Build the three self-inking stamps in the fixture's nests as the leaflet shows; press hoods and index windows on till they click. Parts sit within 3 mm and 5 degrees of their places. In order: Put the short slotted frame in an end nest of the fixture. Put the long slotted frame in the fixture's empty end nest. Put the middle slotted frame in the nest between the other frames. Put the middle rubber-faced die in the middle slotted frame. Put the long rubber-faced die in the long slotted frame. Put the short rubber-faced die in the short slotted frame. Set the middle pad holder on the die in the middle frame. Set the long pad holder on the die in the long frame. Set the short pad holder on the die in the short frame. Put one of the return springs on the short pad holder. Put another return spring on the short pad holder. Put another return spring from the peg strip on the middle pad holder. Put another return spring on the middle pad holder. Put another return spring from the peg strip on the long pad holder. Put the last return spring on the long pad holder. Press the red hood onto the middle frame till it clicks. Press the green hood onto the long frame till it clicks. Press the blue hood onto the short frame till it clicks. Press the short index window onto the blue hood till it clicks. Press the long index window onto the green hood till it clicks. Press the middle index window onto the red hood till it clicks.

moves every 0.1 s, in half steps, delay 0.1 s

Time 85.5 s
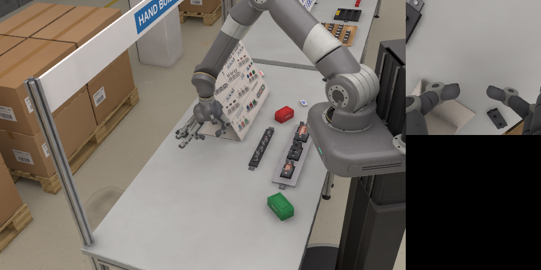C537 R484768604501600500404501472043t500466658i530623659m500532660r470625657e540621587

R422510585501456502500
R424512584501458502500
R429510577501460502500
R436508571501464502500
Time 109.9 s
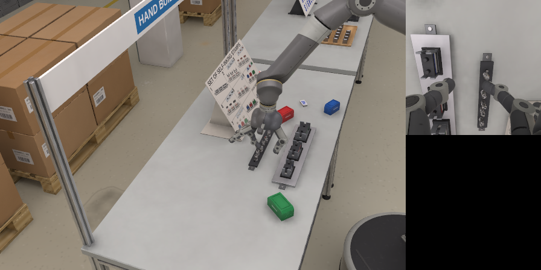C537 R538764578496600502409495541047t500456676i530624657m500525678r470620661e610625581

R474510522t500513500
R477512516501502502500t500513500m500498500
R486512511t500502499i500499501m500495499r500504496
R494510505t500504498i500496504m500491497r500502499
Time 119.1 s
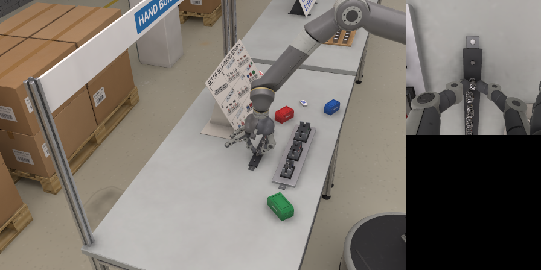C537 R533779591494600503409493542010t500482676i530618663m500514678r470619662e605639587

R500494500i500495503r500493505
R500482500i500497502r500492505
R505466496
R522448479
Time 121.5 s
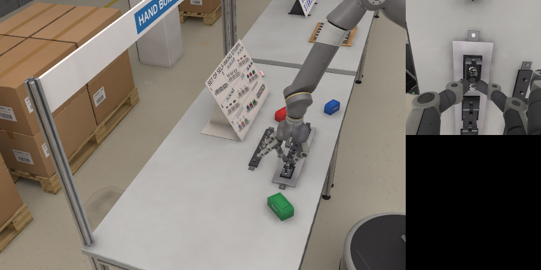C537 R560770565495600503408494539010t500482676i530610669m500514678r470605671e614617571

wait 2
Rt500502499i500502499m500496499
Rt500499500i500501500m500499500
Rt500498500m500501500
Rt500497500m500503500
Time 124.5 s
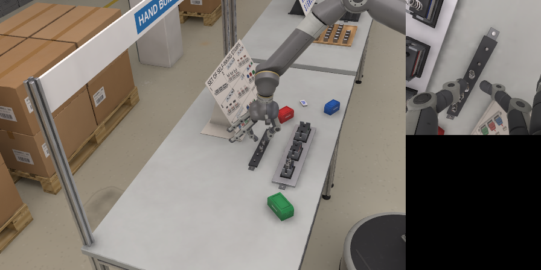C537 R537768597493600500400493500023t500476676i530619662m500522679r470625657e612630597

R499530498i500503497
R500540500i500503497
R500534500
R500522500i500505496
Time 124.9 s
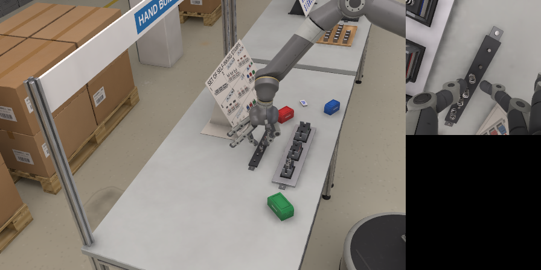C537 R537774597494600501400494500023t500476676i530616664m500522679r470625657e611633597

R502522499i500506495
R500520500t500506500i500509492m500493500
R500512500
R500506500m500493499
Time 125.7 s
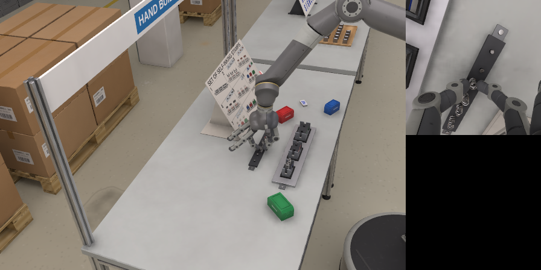C537 R537779597493600501400493500011t500482677i530621661m500515679r470625657e609637597

Rt500505498i500496503m500492497r500493506
Ri500494505m500493498r500493506
Ri500495504r500492506
R500498500i500495504
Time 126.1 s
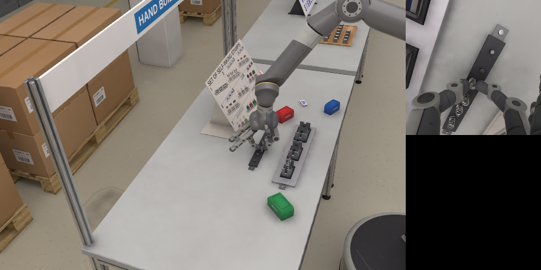C537 R537779597493600501400493500010t500482676i530617663m500515678r470618663e609637597

R500488500i500497502r500497502
R500476500r500497502
R512458495i500499501r500497502e518464506
R531438487500502500500i500497502r500496502
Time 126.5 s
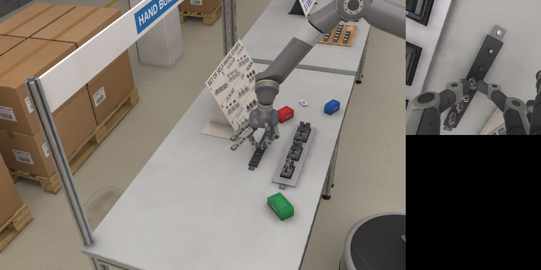C537 R537775597493600501400493500010t500482676i530613666m500515678r470612667e610636597

R559440477500504500500
R587460464500504500500i500499500r500497502
R601480458500504500500i500499501r500497502
R597492461500504500500i500498501
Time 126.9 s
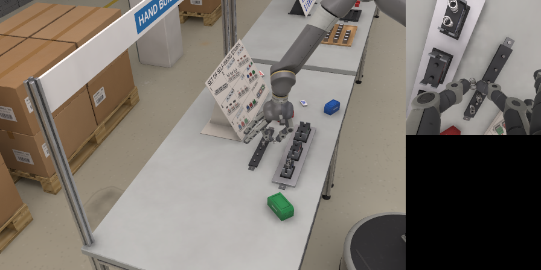C537 R552765591492600501400492503010t500482676i530611668m500515678r470608669e617620595

R578498469
R552500481499502498500i500500499
R528500490i500499501
R510502497i500497502
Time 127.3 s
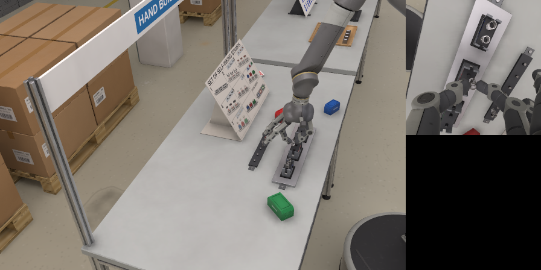C537 R567764585491600501400491505010t500482676i530609669m500515678r470606671e623610589

hold
Ri500499500
Ri500499500
R500504500
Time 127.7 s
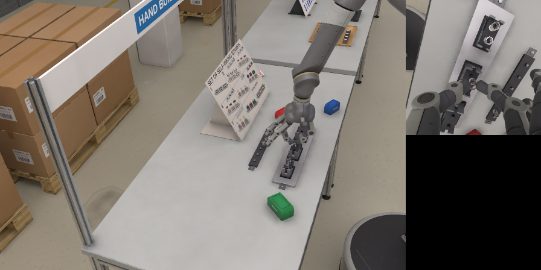C537 R568764585492600501400492505010t500482676i530606671m500515678r470606671e623610589

R502516499
R502522499
R502520499
R500514500
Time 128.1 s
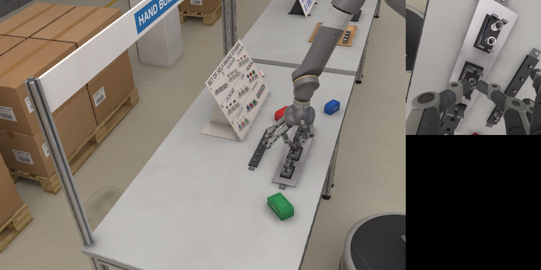C537 R568768585492600501400492505010t500482676i530606671m500515678r470606671e621612589

R500512500
R500510500
hold
hold
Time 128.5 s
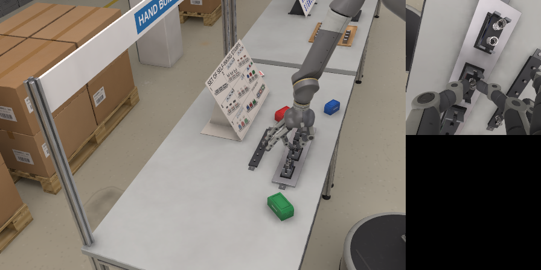C537 R568770585492600501400492505010t500482676i530606671m500515678r470606671e620614589

hold
Rt500502499m500496499
Rt500499500m500499500
Rt500498500m500501500
Rt500497500m500503500
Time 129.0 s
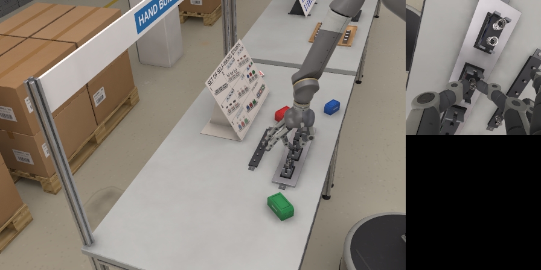C537 R568770585492600501400492505011t500481676i530606671m500515679r470606671e620614589

Rt500496500m500504500
Rt500495500i500505497m500506500r500505497
Rt500497500i500512492r500512492
Rt500499500i500514490r500515490
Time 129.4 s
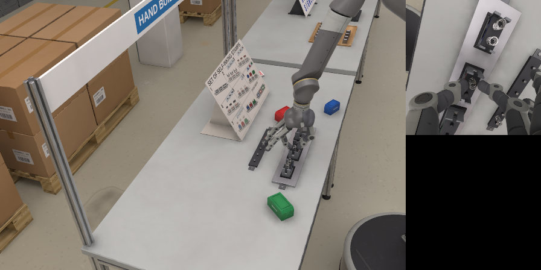C537 R568770585492600501400492505018t500477676i530606670m500519679r470606671e620614589

Ri500513491r500513490
Ri500509493
R500492500m500500499r500504496
R500476500i500502498r500505496
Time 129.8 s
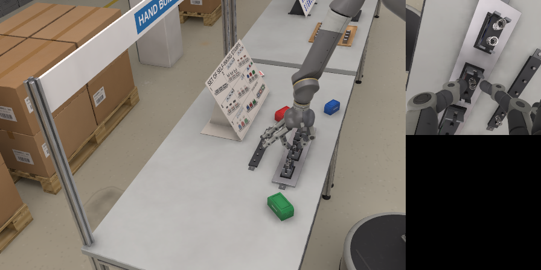C537 R568770585492600501400492505023t500476676i530622659m500522679r470620661e620614589

R501468523
R503470563500498500500i500501499
R476482584499496498500
R427500578499496498500
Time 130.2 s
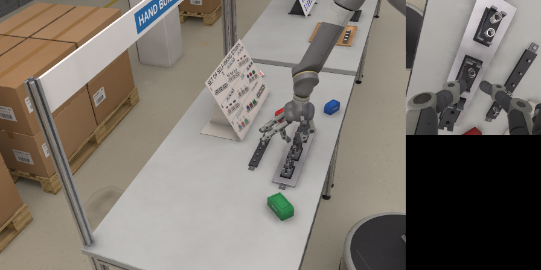C537 R568764591492600501400492504022t500476676i530624657m500522678r470624657e624610593

R395510558500496497500
R387512536502496499500
R408512521
R445516512501498502500e476548509
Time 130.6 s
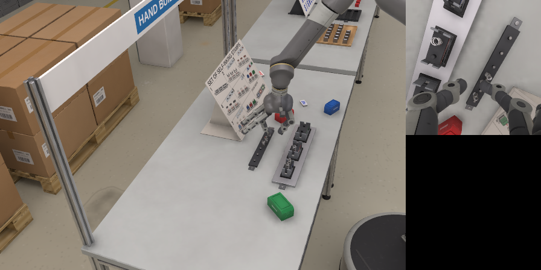C537 R548765604494600500400494501022t500476676i530625657m500522678r470625657e619622602

R471514506e489528509
R488506502500500503500e497508503
hold
hold
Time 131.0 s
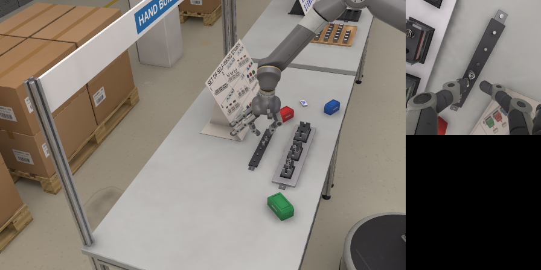C537 R540768606494600500400494500022t500476676i530625657m500522678r470625657e615629603

hold
R500522500
R500540500
R500538500
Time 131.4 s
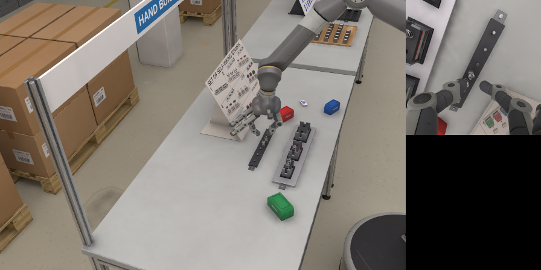C537 R540769606493600500400493500022t500476676i530625657m500522678r470625657e615630603

R500526500
R502522499
R502522499t500505500m500496500
R500516500t500506500
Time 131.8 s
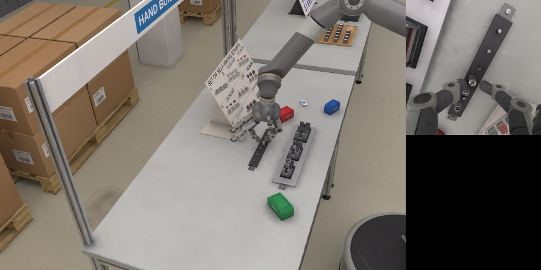C537 R540776606493600500400493500022t500476676i530625657m500522678r470625657e613635603

R500508500m500496500
R500504500t500506500m500495500
Rt500506500
Rt500503500m500499500
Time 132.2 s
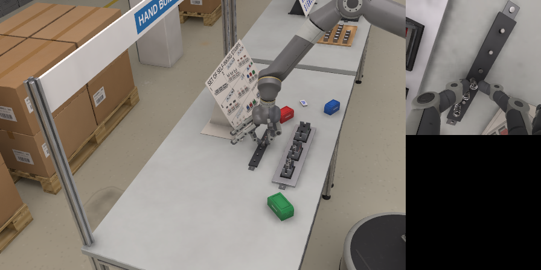C537 R540779606493600500400493500013t500482676i530625657m500517678r470625657e612637603

Rt500503498i500498502m500496498r500498502
Rt500503498i500493506m500493497r500494505
Rt500504498m500492497r500493506
Ri500492506r500493506
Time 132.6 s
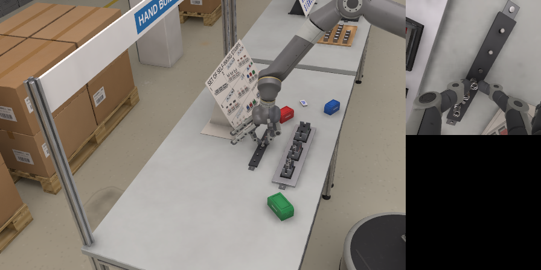C537 R540779606493600500400493500010t500483676i530623659m500517678r470623658e612637603

R500498500i500492506m500493498r500492506
R500494500i500492506r500493505
R500482500i500492505r500496503
R506468498r500496503
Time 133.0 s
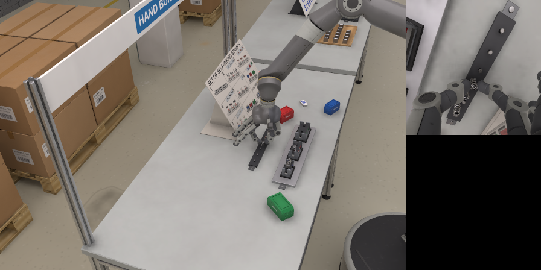C537 R540778606493600500400493500010t500483676i530613666m500516678r470614666e612637603

R524448488500506500500i500496502r500496503
R547436479500514500500i500497502r500497502
R576448466500518500500
R599470457500520500500
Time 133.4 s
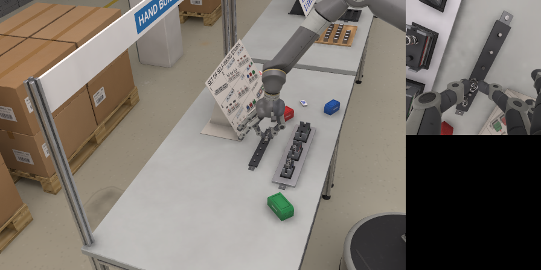C537 R545768604492600501400492505010t500483676i530607670m500516678r470610669e617625601

R601488456500518500500
R591496459500516500500
R565500469499512498500
R540500483500508497500r500499500
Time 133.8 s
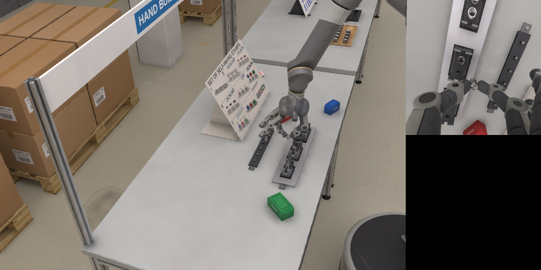C537 R567764594491600502402491519010t500483676i530605671m500516678r470609669e624610593

R519502495
R506502498r500498501
Rr500497502
hold
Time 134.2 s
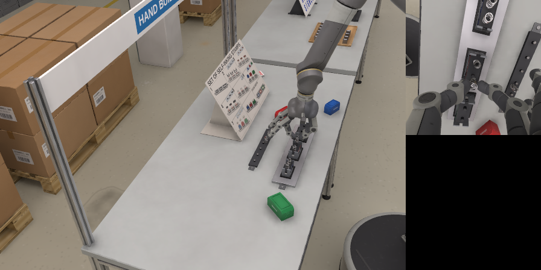C537 R572764592492600503403492522010t500483676i530605671m500516678r470608669e625608590

R500502500
R499510498
R499520498
R500520500
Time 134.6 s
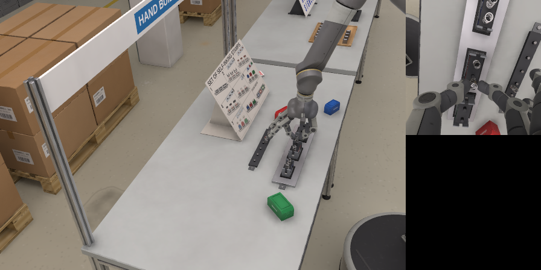C537 R572765592492600502403492522010t500483676i530605671m500516678r470605671e624609590

R498516501
R500514500
R500514500
R500508500
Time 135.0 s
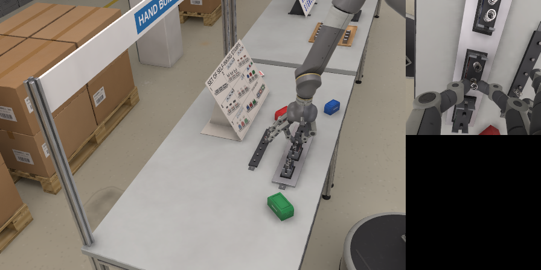C537 R572769592492600502403492522010t500483676i530605671m500516678r470605671e622612590

hold
hold
hold
Rt500503499m500495498
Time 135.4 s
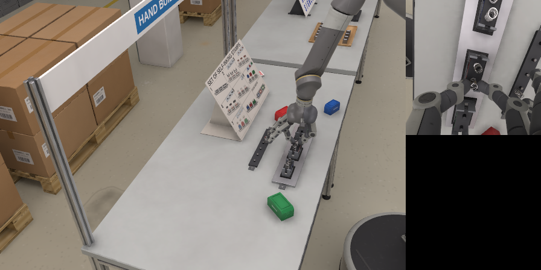C537 R572770592492600502403492522010t500483676i530605671m500516678r470605671e621613590

Rt500501500m500498500
Rt500499500m500501500
Rt500498500m500502500
Rt500496500m500503500
Rt500495500m500504500
Rt500495500i500509494r500509494
Ri500514490r500514490
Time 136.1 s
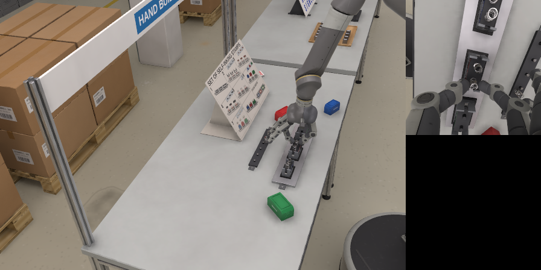C537 R572770592492600502403492522017t500480676i530605671m500520678r470605671e621613590

Ri500515489r500515489
Ri500511491r500511491
R500498500i500507494r500507494
R500486500
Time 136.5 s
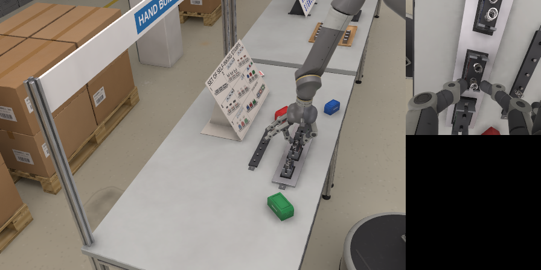C537 R572770592492600502403492522022t500477676i530620661m500522678r470620661e621613590

R498472501500504500500t500499500i500503498r500503498
R486452509500520500500
R470440520500540500500e524474501
R444452539499556498500e507494502
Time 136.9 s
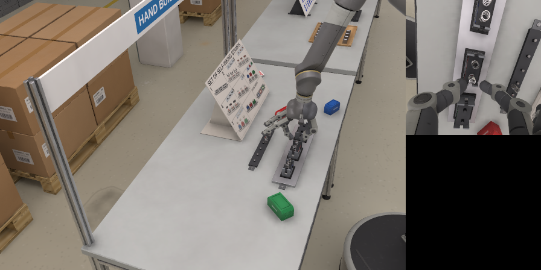C537 R571764593492600503405492529022t500476676i530625657m500522678r470625656e624609589

R424474552499564498500e480522498
R412494557499566498500
R414510556500566500500
R430532547501560502500
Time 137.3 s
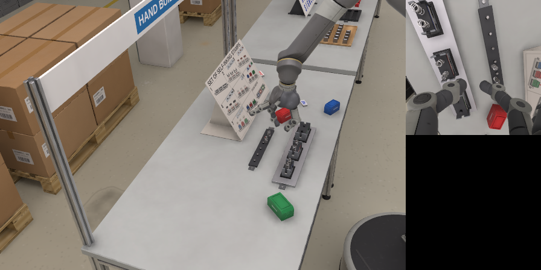C537 R555757603495600505428493569023t500476676i530625657m500522678r470625657e621612589

R447548536501554502500
R470546520501540502500
R488532507501524502500
R500516503
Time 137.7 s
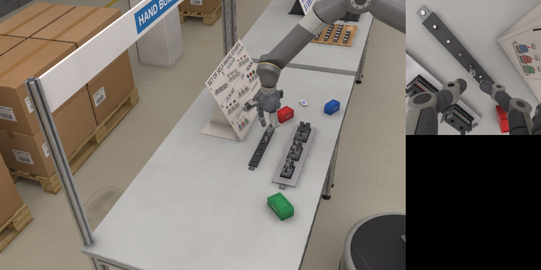C537 R543766611499600506461493592023t500476676i530625657m500522678r470625657e612626588

hold
hold
hold
R502520499
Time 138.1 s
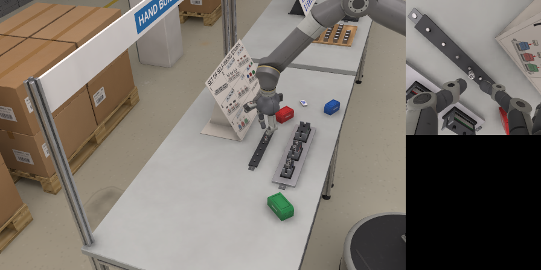C537 R543768612498600507466493594023t500476676i530625657m500522678r470625657e611628588

R503538500
R501538502
R498526501
R500522500
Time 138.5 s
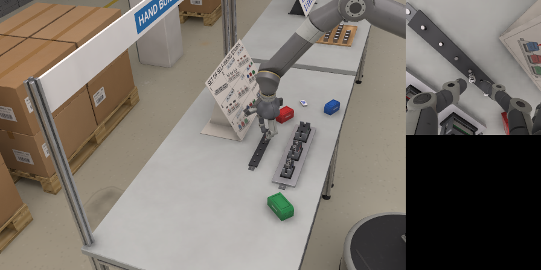C537 R543774612498600507465493593023t500476676i530625657m500522678r470625657e609632588

R502522499t500505500m500495500
R500516500t500506500m500494500
R500510500
Rt500506500m500494500
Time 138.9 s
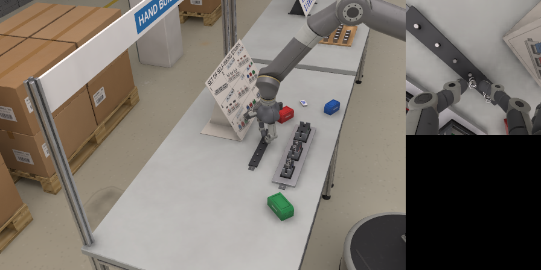C537 R543778612498600507465493593017t500479676i530625657m500519678r470625657e607635589

Rt500506500m500494500
Rt500502499m500497499
Rt500504498i500496503m500493497r500497502
Ri500493506m500493496r500494505
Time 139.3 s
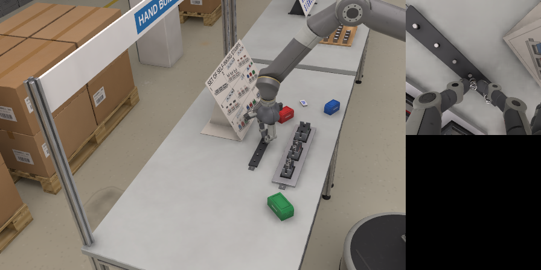C537 R543779612498600507465493594010t500482677i530625657m500516679r470625657e607635589

Rt500506498i500493506m500491497r500493506
Ri500492506m500492497r500492506
R500498500i500492506r500492506
R500494500i500492505r500493505
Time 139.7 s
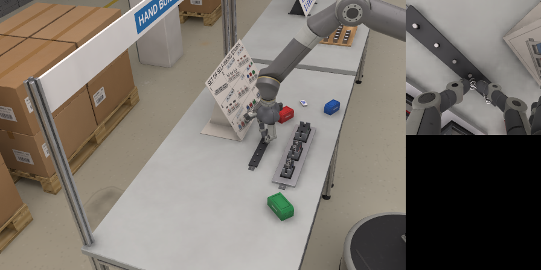C537 R543779612498600507465493593010t500483676i530617663m500515678r470618663e607635589

R500482500i500492505r500493505
R506466501500498500500
R530448501500486500500i500496503r500496503
R559436503500472500500
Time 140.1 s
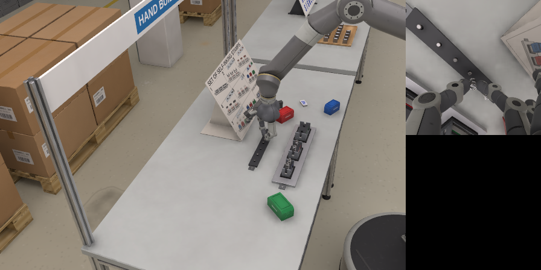C537 R544775612498600507465493593009t500483676i530608669m500515678r470609669e609632588

R592448505500464500500
R614472507500462500500r500501499
R617490507502462499500e555442532
R604496507502466499500e547456529
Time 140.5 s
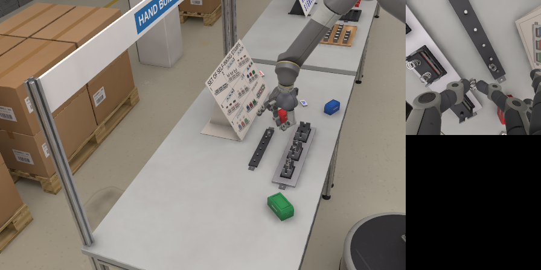C537 R562764613495600507442491581009t500483676i530606671m500515678r470607670e620615592

R576500504499476498500i500499500r500499500
R547500503499486498500
R520502502500494497500r500497502
R504500499
